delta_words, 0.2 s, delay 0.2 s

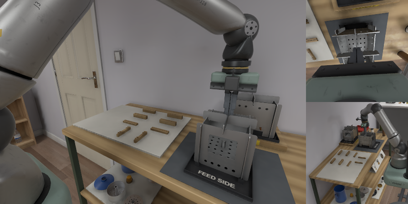R 226 156 389, 1 100 0, 83 -1 -56, 1. Base. Camera 304, -1 29 96, 100 2 0

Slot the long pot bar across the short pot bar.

R tipaway 0 open 16 B500500500
